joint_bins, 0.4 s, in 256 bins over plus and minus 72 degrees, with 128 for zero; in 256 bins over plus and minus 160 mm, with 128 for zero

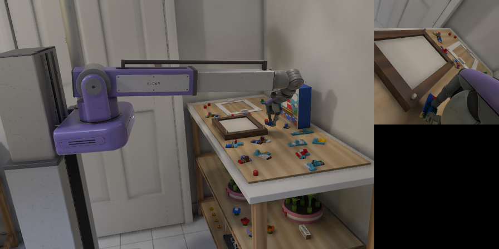R joints -11 84 286 36 -92 -103, 742 239 67, 0 0 -100, -39 92 0, 0, tips 15 38 122, 16 61 122, 7 34 79, -8 30 71, -17 31 64. Torso joints 653. Base. Camera 355 -1212 582, 1 95 -33, 100 -3 -8

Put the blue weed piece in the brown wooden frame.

121 129 56 127 159 170 1 128 128 128 128 128 128 128 128 128 128 128 128 128 128 128 128 128 128 128
